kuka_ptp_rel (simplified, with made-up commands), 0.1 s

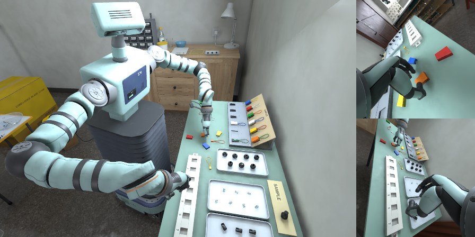R joints 53 90 -44 96 140 -69 -30, 502 -361 162, 1 0 -100, 50 87 1, 15, tips 14 20 91, 14 59 91, 5 36 62. L joints 56 52 -61 113 76 -60 22, 448 70 16, 0 0 -100, -44 90 0, 17, tips 14 -19 91, 14 -60 91, 5 -37 62. Torso joints 203. Base. Camera 659 -618 688, -37 69 -62, 90 42 -6

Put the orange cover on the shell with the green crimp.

R: GRIP(15.1)
L: PTP_REL {A1 -0.37, A2 -0.30, A3 -0.16, A4 -0.53, A5 -0.43, A6 0.44, A7 -0.49}
L: GRIP(17.2)
